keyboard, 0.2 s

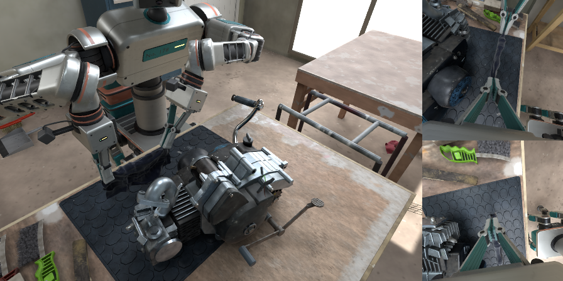R -250 522 479, 0 100 0, -72 0 69, 2. L -114 519 610, -38 84 -40, -72 0 69, 2. Camera 654, 2 64 77, 100 -3 0

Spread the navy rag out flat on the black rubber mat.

R> d10 f10 s9 z2 L> d10 f11 s7 k2 q1 l1 x1
